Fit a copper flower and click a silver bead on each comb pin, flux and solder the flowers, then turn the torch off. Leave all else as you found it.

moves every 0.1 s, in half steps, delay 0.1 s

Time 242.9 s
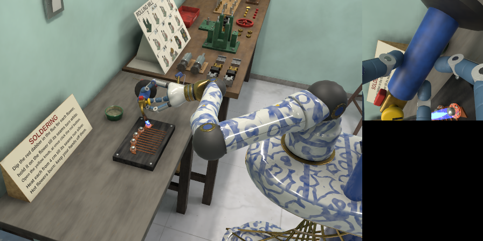C537 R478683514407533516529593478037t500467646i518514644m481514645e527652423

hold
hold
hold
hold
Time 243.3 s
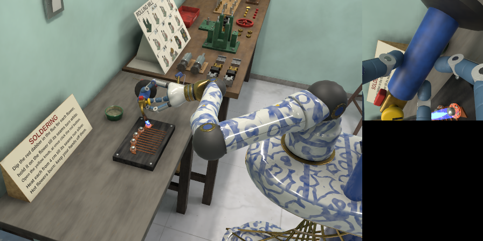C537 R478683514407533516529593478037t500467646i518514644m481514645e527652423

hold
hold
hold
hold
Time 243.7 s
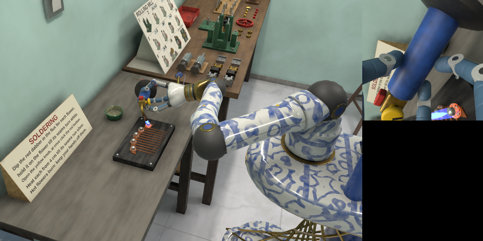C537 R478683514407533516529593478037t500467646i518514644m481514645e527652423

hold
hold
hold
hold
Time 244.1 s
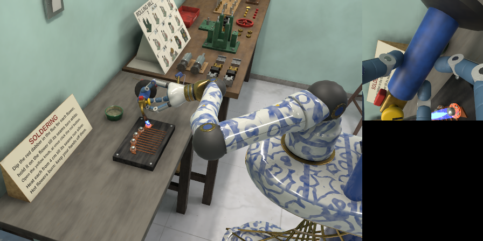C537 R478683514407533516529593478037t500467646i518514644m481514645e527652423

hold
hold
hold
hold
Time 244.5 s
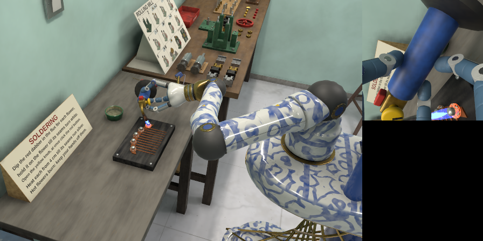C537 R478683514407533516529593478037t500467646i518514644m481514645e527652423

hold
hold
hold
R501494502
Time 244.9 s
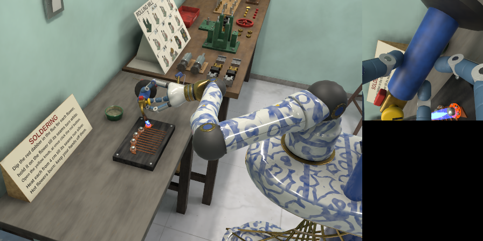C537 R478683514407533516529593478037t500467646i518514644m481514645e527652423

R501478502
R502454499
R502426499
R500406497
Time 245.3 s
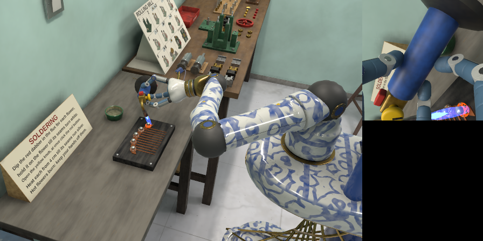C537 R478674514407533516529593478037t500467646i518514644m481514645e526648423

R497398487496500501500
R495406468488502502500
R490446438480504504500e522454438
R486488408469506507500e538464417
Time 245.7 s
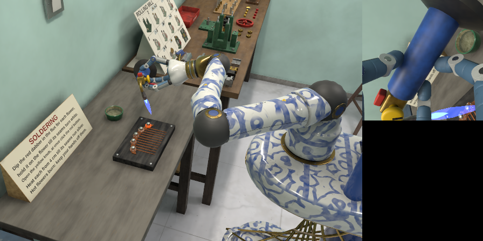C537 R477657507407534515528591470037t500467646i518514644m481514645e527636416

R482516393464506506500e550466412
R482524393463506505500e557466412
R483528395463506505500
R483528395464506506500
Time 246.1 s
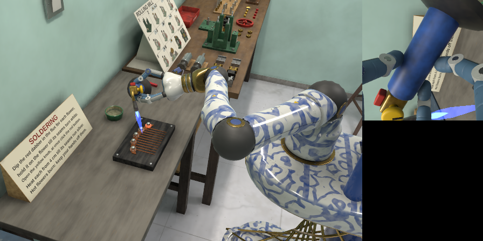C537 R473662484406533510522580445037t500467646i518514644m481514645e539629398

R483526395464506506500
R485526393463506505500
R483526392463506505500
R483526395464506506500
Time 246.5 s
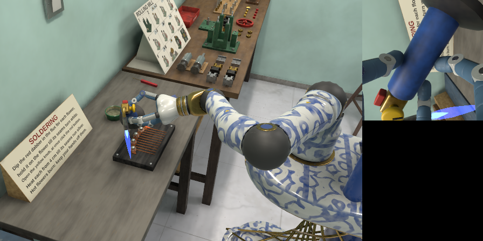C537 R469668461405531506516562423037t500467646i519514644m481514645e553621385

R482526396464506506500
R483526395463506505500e553480470
R483526395463506505500e550484472
R483526395463506505500e543488480
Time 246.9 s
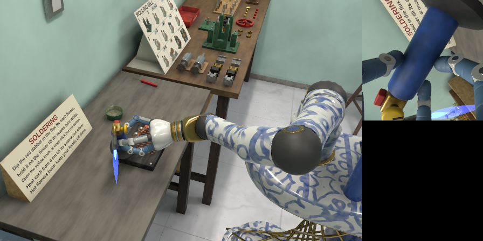C537 R465674438404528502509539408037t500467646i519513644m481514645e564616378

R483528395463504505500
R483526395465504505500
R485528401467506507500
R486530411468506505500
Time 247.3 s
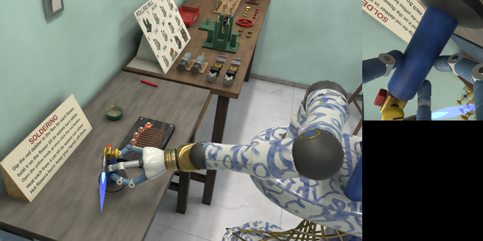C537 R461679419403524500505517402037t500467646i519513644m481514645e570616375

R492530440478502502500
R496526470490500500500
R498516488496500501500
hold
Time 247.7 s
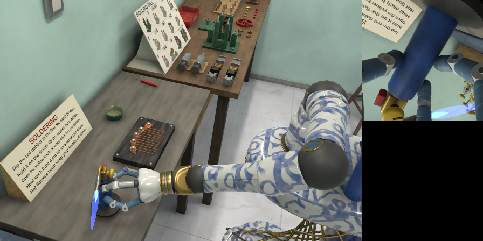C537 R459686407403522499502503400037t500466646i519513644m481513645e573620373

hold
hold
hold
hold
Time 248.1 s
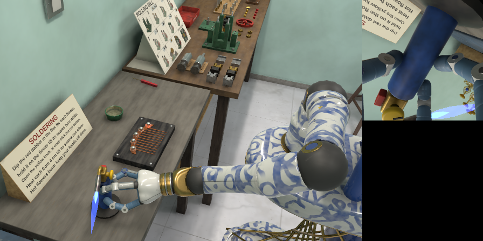C537 R459686407403522499502502400037t500466646i519513644m481513645e573620373

R501496502
hold
hold
hold
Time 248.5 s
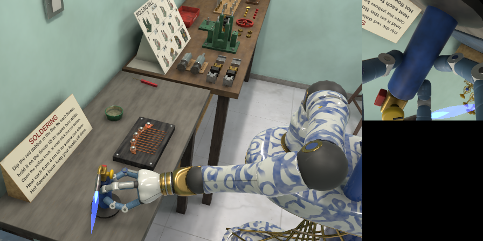C537 R459686407403522499502502400037t500466646i519513644m481513645e573620373

R500504500499500498500
R500512500495500497500
R500514500
R500510500499500498500
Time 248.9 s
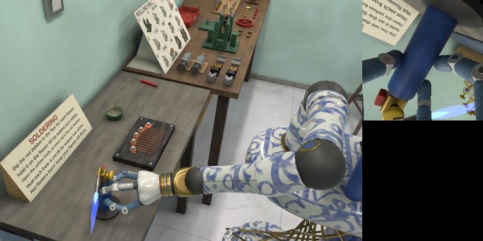C537 R459688407403524498502500400037t500466646i519513644m481513645e572620374

hold
hold
hold
R500504500t500510497i500496499m501496499
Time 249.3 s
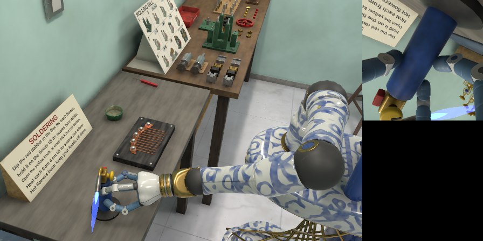C537 R459688407403524498502500400037t500466646i519512644m481512644e572621374

Rt500501500i501500500m501500500
Rt500499500i501500500m499500500
R500502500t500498500i502501500m499500500
R500500500t500498500i503501500m498500500
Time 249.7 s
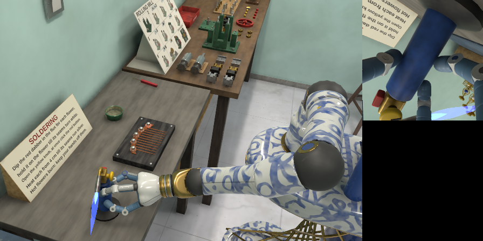C537 R459689407403524498502500400041t500464646i519513644m480514645e572621374

Rt500498500m498500500
Rt500492500i512506502m486506501
Rt500491500i515508502m481509501
Rt500494500i514507502m486507501
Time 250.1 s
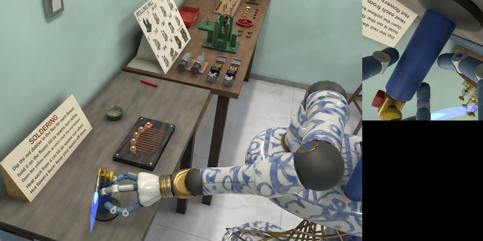C537 R459689407403524498502500400061t500457646i529518646m469519646e572621374

Rt500499500
Rt500501500
Ri502501500
R508496501
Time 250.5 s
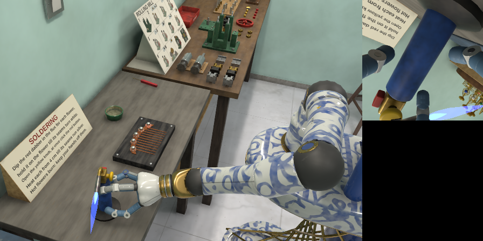C537 R459689407403524498502500400072t500455646i537522647m462522646e572621374

R524492501i501500500
R543488501498500501500
R554484502497500503500
R549476503489504506500
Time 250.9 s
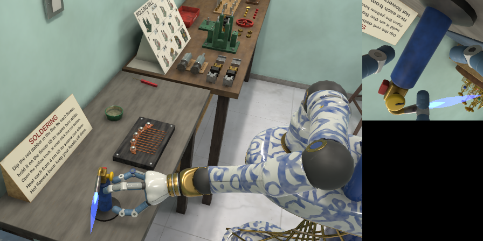C537 R467687407403524498502499400072t500456646i538522647m462522646e577618372

R537466504476506515500
R521464503467508522500
R511462507464510525500e509506495
R505464506465510524500e509510495
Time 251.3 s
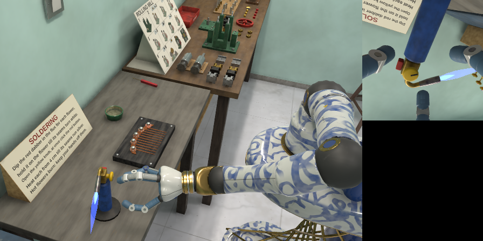C537 R473679408400510500498478403072t500456646i538522647m462522646e581617371

R504472505470508520500e503506497
R503482500480504514500
hold
R500498500
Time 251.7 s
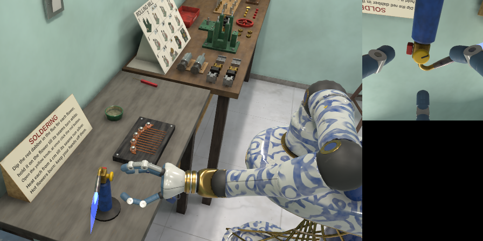C537 R474674409400500503497463407072t500456646i538522647m462522646e582617371

hold
hold
hold
hold
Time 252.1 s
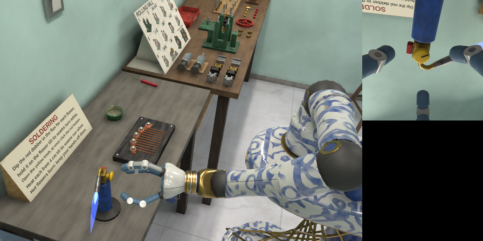C537 R473674409400500503498463407072t500456646i538522647m462522646e582617371

hold
hold
Rt500499501i502501501m498501501
Rt500489503i510506503m490505503
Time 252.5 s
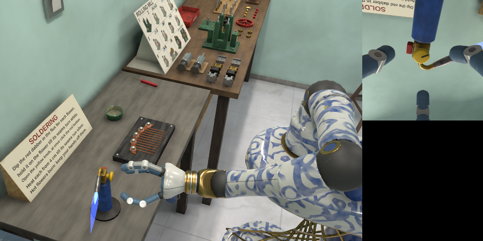C537 R473674409400500503498463407073t500455647i538522647m462523647e582617371

Rt500477503i521512503m479512503
R500500500t500472500i528516499m473515499
Rt500477498i523513497m477513497
Rt500484497
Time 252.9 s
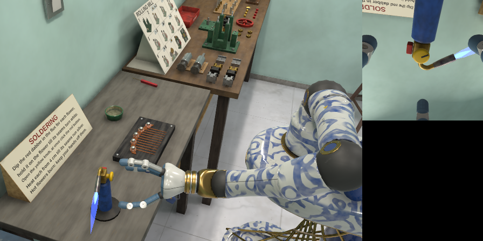C537 R473674409400500503498463407135t500426649i566538648m435538648e582617371

Rt500492498
hold
hold
R498500501t500511500i496498500m505497500
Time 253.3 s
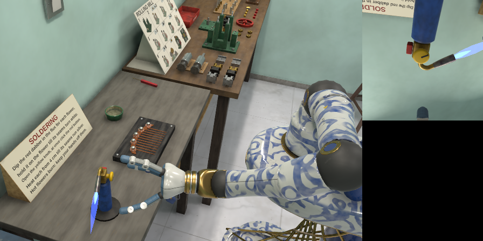C537 R473674409400500503498463407142t500418647i571541647m429541647e582617371

R496500501t500513500i491495500m510494500
R494500502t500511500i491495500m510494500
R496500501t500507499i491495499m509495499
R496498501t500505500i491495500m509495500
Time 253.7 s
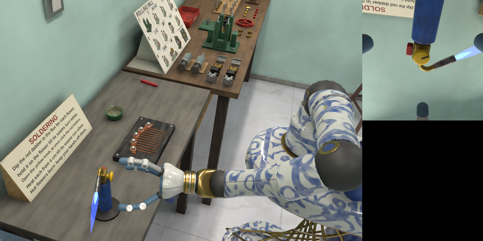C537 R472674409400500503498463407121t500432647i560535647m441534647e581618371

R496498501t500505500i491495500m510494500
R494500502t500505500i490494500m510494500
R494500502t500506500i491495500m510494500
R496498501t500507500i491495500m510494500
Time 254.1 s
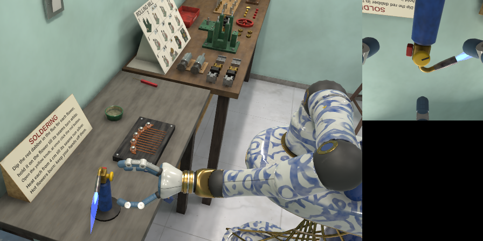C537 R471674409400500503498463407098t500439647i548528647m453527647e580618371

R496498501t500508500i490494500m510494498
R496500501t500508500i490494497m510494494
R494500499t500508500i490494493m510494490
R494500499497500500500t500508500i490494488m511494488
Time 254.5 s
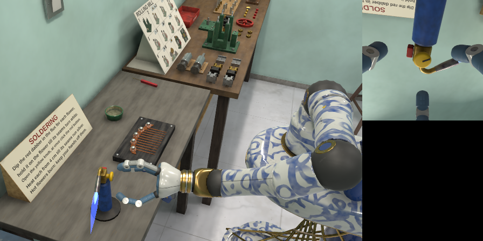C537 R470674409400500503498463407072t500449647i536521644m466519641e579618371

R496498501t500510496i490494489m510494492
R496498501500500500500t500512491i491495493m504498496
R496500501t500512489i497498497m503499499
R496500501t500512490i498499499m502499499
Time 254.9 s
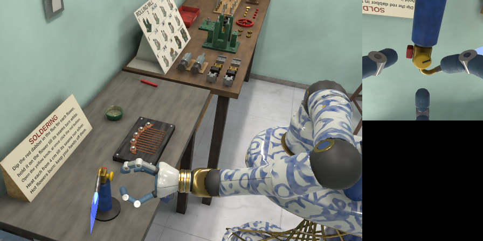C537 R469674409400500503497462407049t500462640i526515633m474515633e578618372

R496500501t500508496i498499499
R496498501t500501503i494497498m505497498
R496500501t500494504i499499500m501499500
R496500501t500499498
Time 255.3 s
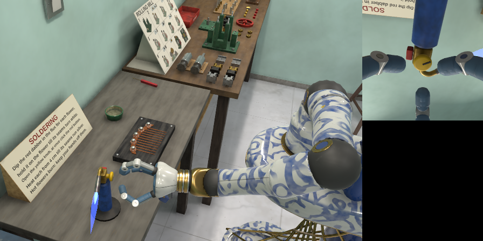C537 R468674409400500503497462407039t500468637i522513632m478513632e578618372

R496500501t500503495
R494498499t500505496
R493498501
R488498502t500502500
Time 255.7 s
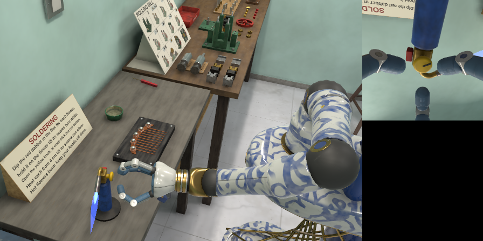C537 R467674409400500503497462407039t500471633i523513633m477513632e577618372

R483500501
R477500501t500501500
R477500501
R486500501
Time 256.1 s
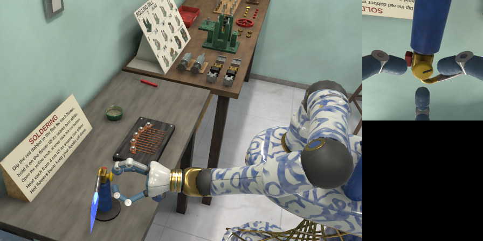C537 R463674410400500503497462407038t500473633i523513633m477513632e574619373

hold
hold
Rt500503500i497499500m502499500
Rt500505500i495498500m504498500
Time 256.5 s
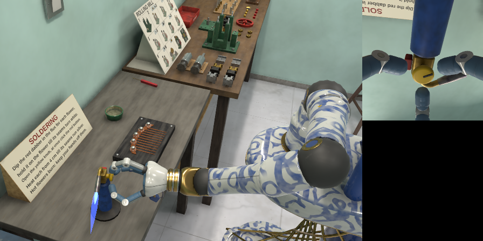C537 R462674410400500503497462407037t500473633i523513633m477513632e573619373

Rt500505500
Rt500504500i496497500m504498500
Rt500503500i496497500m504498500
Rt500503500i496497500m504498500
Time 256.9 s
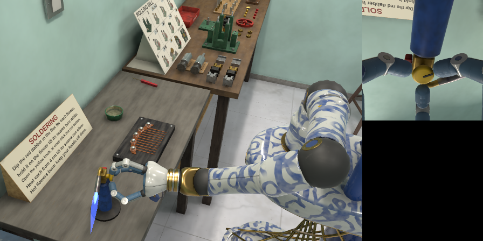C537 R462674410400500503497462407026t500479633i518510633m482510632e573619373

Rt500503500i495498500m504498500
Rt500504500i495498500m504497500
Rt500504500i500500499m504497500
R498498501t500502500m499500500
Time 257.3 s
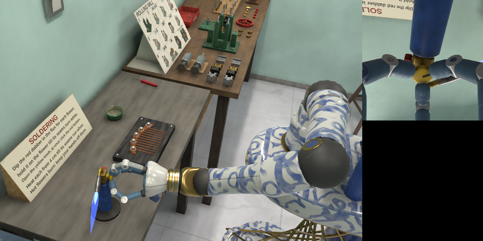C537 R462674410400500503498462407018t500483633i515508633m485508633e573619373

Rt500502497i494496496m505497496
hold
Rt500502498i493496497
Rt500503498m506498497
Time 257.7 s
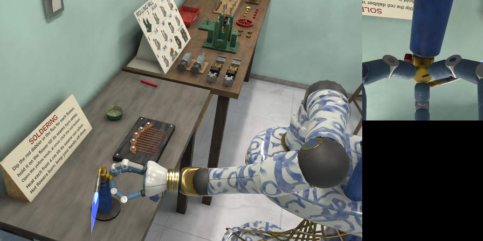C537 R462674410400500503498462407017t500483632i514507632m486507632e573619373

Rt500504498i493497497
Rt500505498i492497496m507497496
Ri491496496m508497496
R500500500496500501500t500505497i491496495m509496495
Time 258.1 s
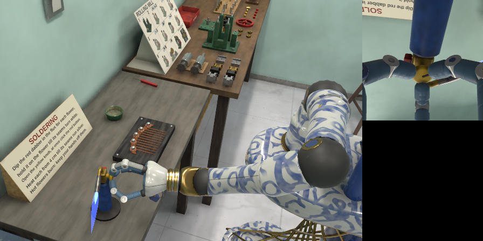C537 R462674410400500503498462407017t500483632i514508633m486508632e573619373

R500500500476500502500t500506496i490495494m510496494
R500502503454500501500i489495493
R500502503445500499500t500507496i488495493m510494493
R500502503443500500500i487496492m510493492
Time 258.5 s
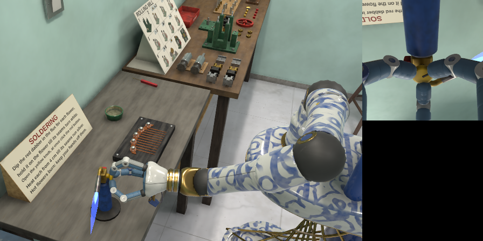C537 R462674410400500503498439421017t500484632i515506633m487510632e569614376

R500502500443500500500t500507495i486496491m511491491
R500502500443500500500t500508495i485496491m511490491
R500502500443500500500i484496490m512490490e478482518
R500502500444500502500t500509494m512489489
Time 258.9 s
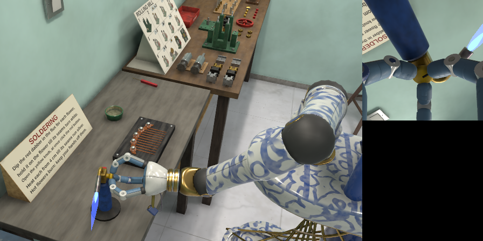C537 R462674410400500503499412453016t500484632i515506633m487510632e564609380

R501502502443500500500i483495489m513489489
R501502502443500500500
R501502502443500500500
R500502500446500500500
